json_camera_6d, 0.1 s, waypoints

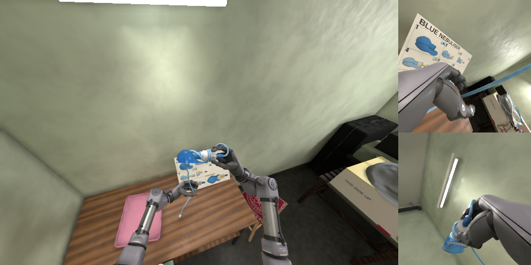R 62 98 530, -92 -15 -37, -1 -92 39, 27, tips 13 29 124, 23 71 125, 5 72 126, -12 43 56, -28 40 51. L -20 334 776, 99 15 -2, -9 47 -88, 45, tips 15 -17 124, 23 -77 125, 5 -77 125, -13 -77 121, -34 -78 109. Base. Head 6 40. Camera 1028, 0 -77 -64
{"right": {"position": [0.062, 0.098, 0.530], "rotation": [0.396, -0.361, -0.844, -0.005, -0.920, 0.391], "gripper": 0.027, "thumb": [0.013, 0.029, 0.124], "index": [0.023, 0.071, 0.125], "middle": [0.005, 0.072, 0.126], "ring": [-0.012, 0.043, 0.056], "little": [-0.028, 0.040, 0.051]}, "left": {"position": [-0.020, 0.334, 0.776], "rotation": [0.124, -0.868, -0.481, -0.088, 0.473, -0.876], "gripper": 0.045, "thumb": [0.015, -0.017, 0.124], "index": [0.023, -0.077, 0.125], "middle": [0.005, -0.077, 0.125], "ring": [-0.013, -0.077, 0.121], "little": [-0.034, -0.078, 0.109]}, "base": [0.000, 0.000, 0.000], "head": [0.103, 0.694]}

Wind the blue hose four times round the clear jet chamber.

{"right": {"position": [0.062, 0.099, 0.530], "rotation": [0.397, -0.360, -0.844, -0.005, -0.921, 0.391], "gripper": 0.013, "thumb": [0.021, 0.073, 0.101], "index": [0.021, 0.048, 0.117], "middle": [0.005, 0.046, 0.115], "ring": [-0.012, 0.043, 0.056], "little": [-0.027, 0.039, 0.051]}, "left": {"position": [-0.020, 0.334, 0.776], "rotation": [0.124, -0.868, -0.482, -0.088, 0.474, -0.876], "gripper": 0.045, "thumb": [0.015, -0.017, 0.124], "index": [0.023, -0.077, 0.125], "middle": [0.005, -0.078, 0.125], "ring": [-0.013, -0.077, 0.121], "little": [-0.035, -0.078, 0.109]}, "base": [0.000, 0.000, 0.000], "head": [0.101, 0.694]}
